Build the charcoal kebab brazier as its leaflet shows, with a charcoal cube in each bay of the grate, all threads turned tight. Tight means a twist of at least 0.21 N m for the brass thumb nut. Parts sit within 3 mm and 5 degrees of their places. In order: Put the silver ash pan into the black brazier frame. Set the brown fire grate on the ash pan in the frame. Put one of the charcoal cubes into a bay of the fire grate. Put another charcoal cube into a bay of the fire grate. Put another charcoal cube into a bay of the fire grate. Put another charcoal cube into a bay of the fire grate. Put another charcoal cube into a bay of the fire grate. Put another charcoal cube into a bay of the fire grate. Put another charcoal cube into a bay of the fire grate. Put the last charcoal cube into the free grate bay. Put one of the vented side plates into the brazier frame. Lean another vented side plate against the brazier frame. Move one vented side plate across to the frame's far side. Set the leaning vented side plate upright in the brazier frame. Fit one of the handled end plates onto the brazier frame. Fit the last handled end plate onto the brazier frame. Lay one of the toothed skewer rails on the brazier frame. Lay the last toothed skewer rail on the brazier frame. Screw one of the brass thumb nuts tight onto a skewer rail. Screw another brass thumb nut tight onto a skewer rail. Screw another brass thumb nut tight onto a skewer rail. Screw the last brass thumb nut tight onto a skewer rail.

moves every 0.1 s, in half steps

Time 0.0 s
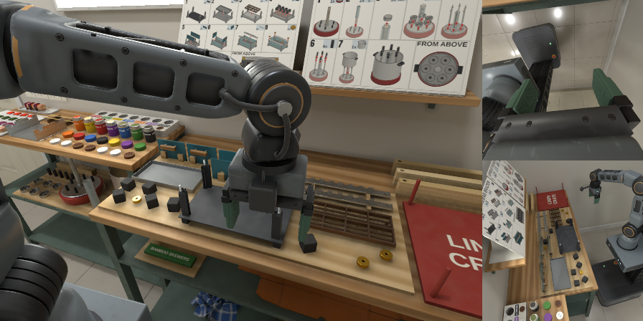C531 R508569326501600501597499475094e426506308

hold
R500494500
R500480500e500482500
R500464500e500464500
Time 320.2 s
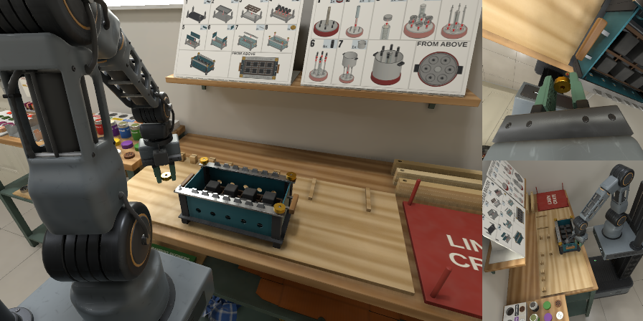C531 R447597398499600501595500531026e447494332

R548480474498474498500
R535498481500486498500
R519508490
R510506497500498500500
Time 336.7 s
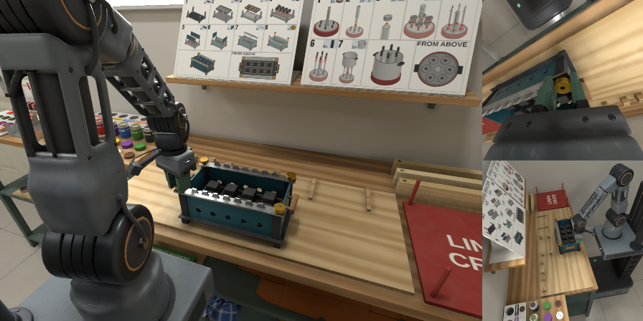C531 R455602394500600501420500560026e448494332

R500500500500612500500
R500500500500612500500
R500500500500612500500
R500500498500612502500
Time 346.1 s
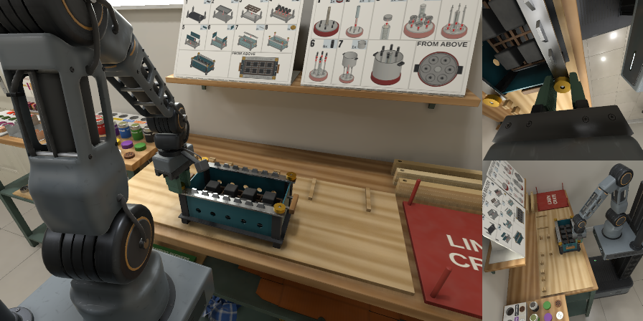C531 R455603394500600501455501411025e448494333

R500500498500612500500
R500500498500612500500
R500500498500604500500
R500500498500566500500
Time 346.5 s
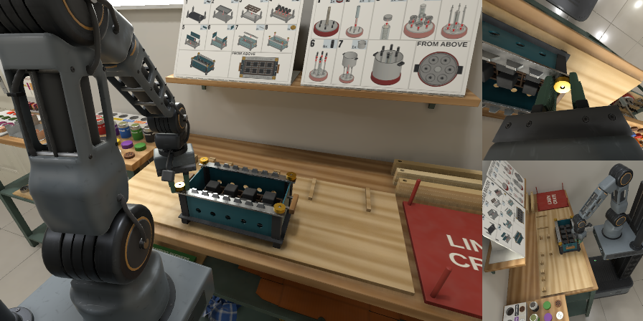C531 R455603394500600500402500480025e448494333

R500500498500526500500
hold
hold
R500500498500498500510
R500500498500496500508
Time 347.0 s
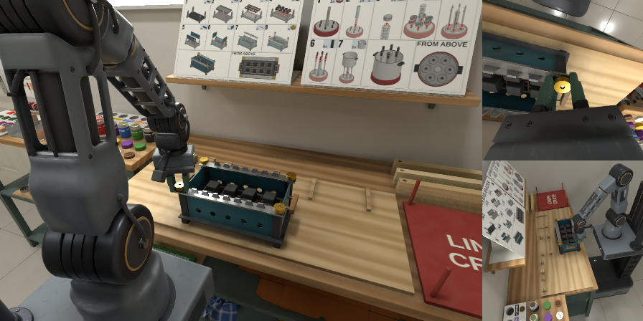C531 R455603394500600500400500491025e448494333

R500500498500488500500
R500500498500474500500
R500500498502440500500
R500500500502406500500
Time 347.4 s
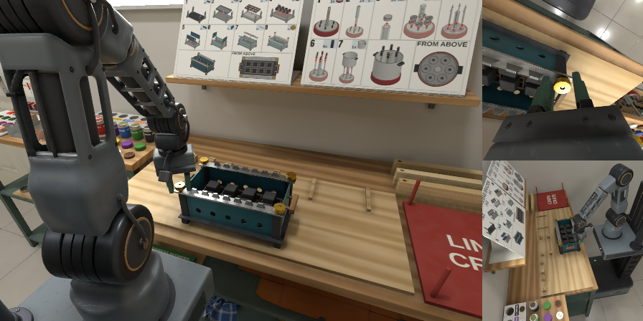C531 R455603394500600501405500469033e448494333

R500498500500392500500
R500498500500390500500
R500500500500388500500
R500500500500388500500
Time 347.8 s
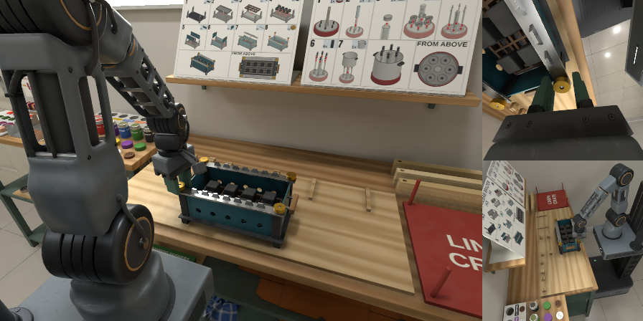C531 R455603394500600501456501410033e448494332

R500500502500386500500
R500500500500388500500
R500500500500388500500
R500500500500388500500
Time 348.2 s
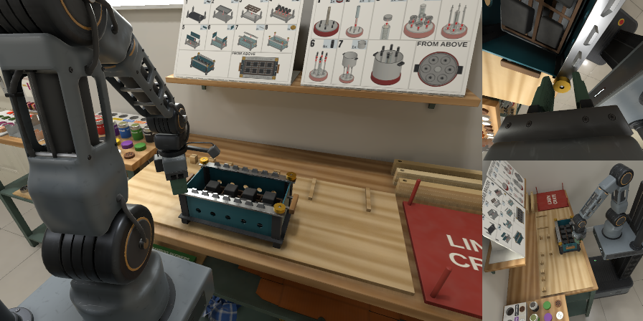C531 R455603394500600501537501407033e448494332

R500500500500388498500
R500500500500388498500
R500500500500388500500
R500500500500388500500
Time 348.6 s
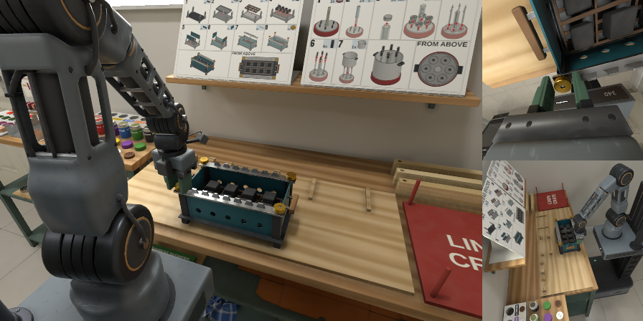C531 R455603394500600501593500464033e448494332

R502500500500388500500
R500500500500388500500
R500500500500388500500
R500500500500388498500
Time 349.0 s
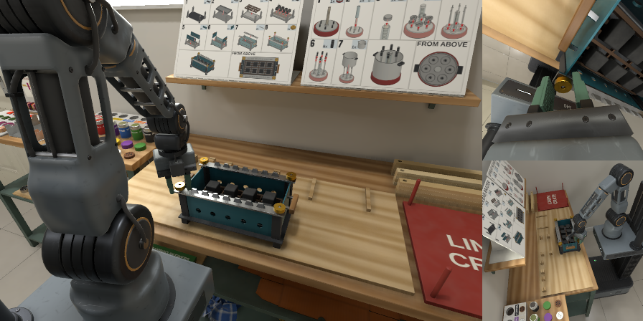C531 R455603394499600501590500544033e448494332

R500500500500388498500
R500500500500388500500
R500500500500388500500
R500500500500388500500
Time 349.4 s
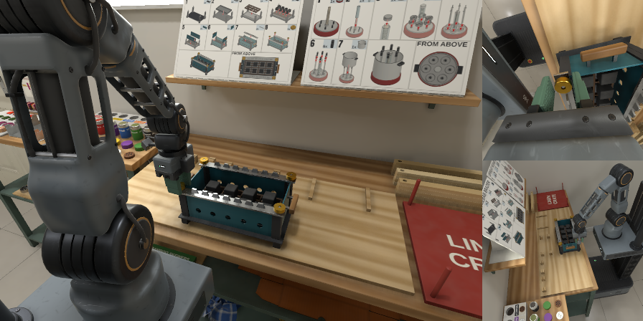C531 R455603394500600501529499596033e448494332

R500500500500388500500
R500500500500388500500
R502500500500388498500
R500500500500388498500
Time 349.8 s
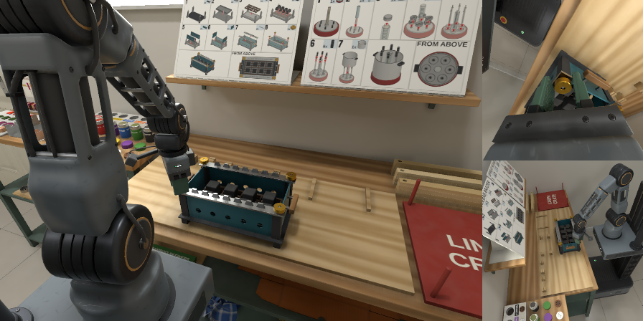C531 R455603394500600501449499586033e448494333

R500500500500388500500
R500498500500396500500
R500498500500434500500
R500500500500476500500
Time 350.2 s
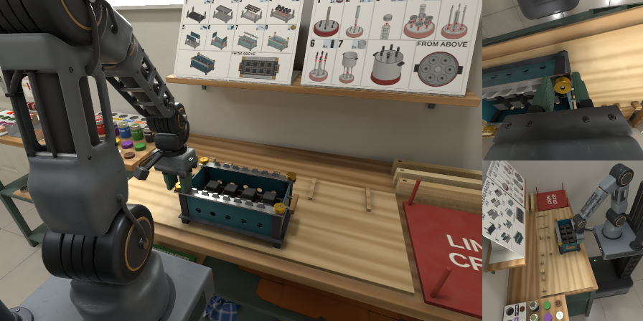C531 R455603394500600501406500534033e448494332

R500500500500496500500
hold
R500500500500500500483
R500500500500502500500
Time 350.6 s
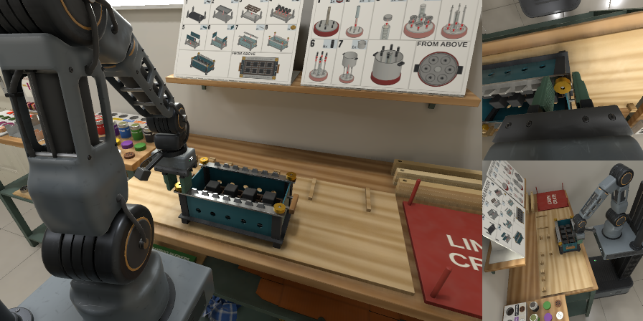C531 R455603394500600501405500532033e448494333

R500500500500504500500
R500500500500512500500
R500500500500526500500
R500500500500556500500
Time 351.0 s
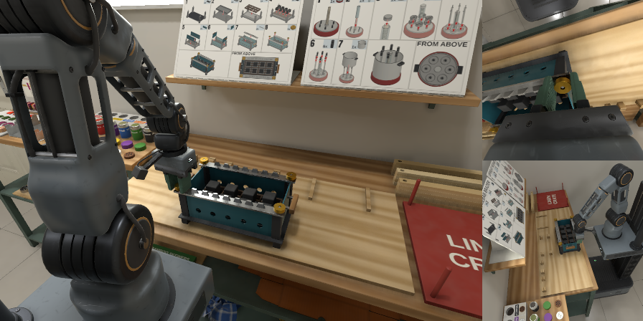C531 R455603394500600501411500546027e448494333

R500500500500584500500
R500500500500598500500
R500500500500602500500
R500500500500604500500
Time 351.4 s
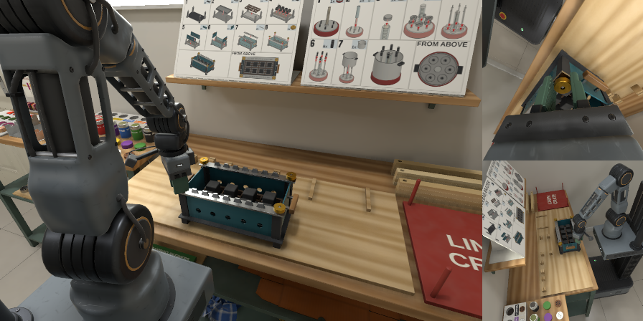C531 R455603394500600501454499589027e448494333

R500500500500604500500
R502500500500602500500
R502500498500602500500
R502500498502604500500
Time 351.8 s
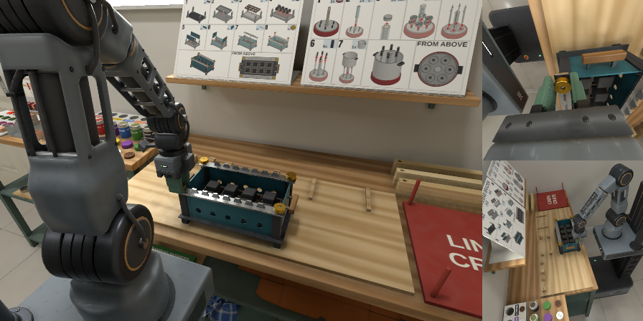C531 R455603394500600501537499593027e448494333

R502500498502602500500
R500500498500602500500
R500500498500602500500
R500500498500602500500
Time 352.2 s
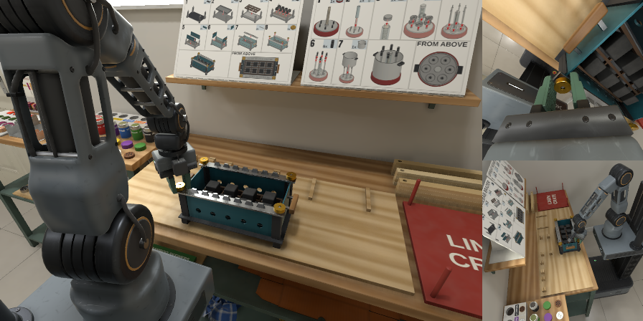C531 R455603394500600501590499543027e448494333

R500500496500604500500
R500500496500604500500
R500500496500602500500
R500500496500602502500
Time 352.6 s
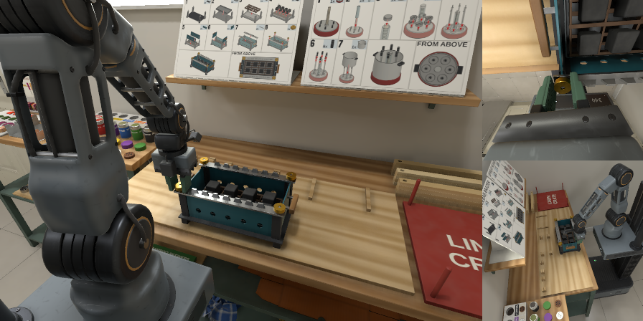C531 R455603394500600501595500469027e448494333

R500500496500602502500
R498500496500602502500
R498500496500598500500
R498500498500578502500
